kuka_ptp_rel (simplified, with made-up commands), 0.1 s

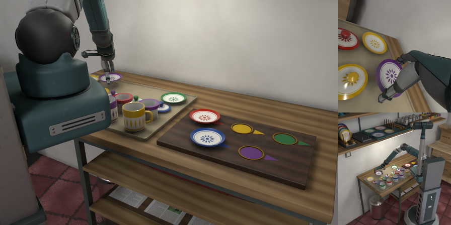R joints -54 57 87 -3 -6, 442 546 57, 8 0 -100, 52 86 4, 96, tips 16 -13 122, 22 105 123, 3 105 123. Torso joints 734. Base. Camera -105 -607 484, 55 71 -44, 79 -61 0

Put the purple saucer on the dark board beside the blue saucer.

PTP_REL {A1 1.36, A2 -2.54, A3 4.19, A4 -1.48, A5 -0.05}
GRIP(88.5)
